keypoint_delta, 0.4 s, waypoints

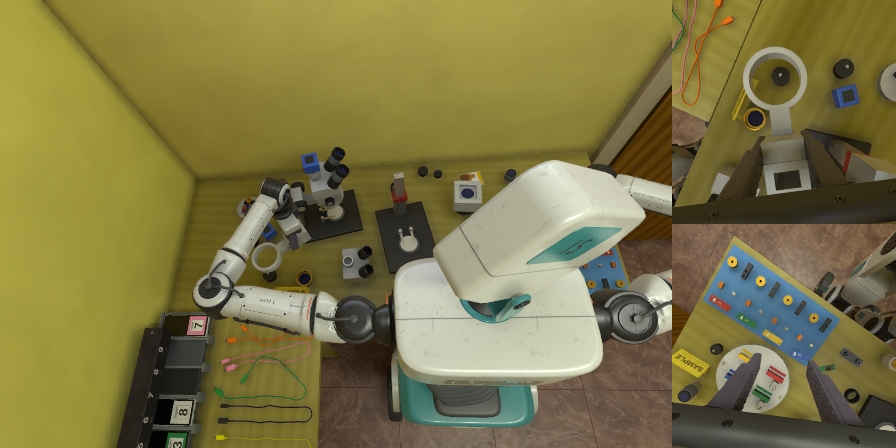R 445 1052 465, 0 100 0, -91 0 -41, 68. L -315 1076 513, -11 99 -6, -52 0 85, 52. Base. Camera 1240, -14 88 45, 99 16 0

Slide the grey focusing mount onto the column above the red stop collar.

R500500500500501500500501500 L624448528504502463527497510 B500500500
